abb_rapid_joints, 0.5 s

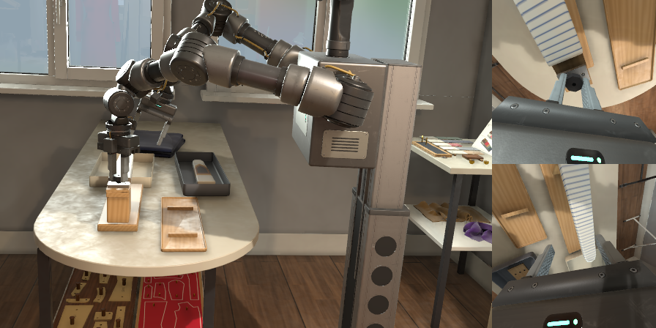R joints 121 22 -127 107 -53 1 -102, 586 -184 219, 34 5 -94, 94 7 34, 79. L joints 105 -10 -132 54 -60 37 -142, 636 37 149, 0 0 -100, -86 51 0, 29. Torso joints 735. Base. Camera 384 1603 614, -6 -97 -25, -100 5 6
T_ROB_R: MoveAbsJ [121.0,22.4,-127.4,107.2,-52.8,1.2,-102.3], vmax, fine, tool0;
T_ROB_R: g_MoveTo 79.0;
T_ROB_L: MoveAbsJ [104.6,-9.9,-131.6,54.0,-60.2,36.7,-142.1], vmax, fine, tool0;
T_ROB_L: g_MoveTo 28.8;
Set_torso [735.5];
Set_base [0.0,0.0,0.0];

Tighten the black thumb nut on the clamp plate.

T_ROB_R: MoveAbsJ [121.0,22.4,-127.4,107.2,-52.8,1.2,-102.4], vmax, fine, tool0;
T_ROB_L: MoveAbsJ [104.1,-10.0,-131.2,53.3,-60.9,36.4,-139.8], vmax, fine, tool0;
T_ROB_L: g_MoveTo 43.8;
Set_base [-0.1,0.0,0.0];
